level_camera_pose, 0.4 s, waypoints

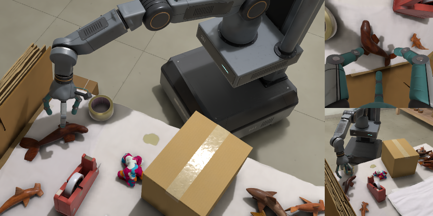R -268 1194 710, -11 92 -37, -73 -33 -60, 79, tips 0 -47 146, 41 24 146, -41 24 146. Camera 1708, 6 84 53, 100 -7 0
R433798428489592463427467440079t500500500i500500500m500500500

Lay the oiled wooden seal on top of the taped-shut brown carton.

R433805428489592463427467440079
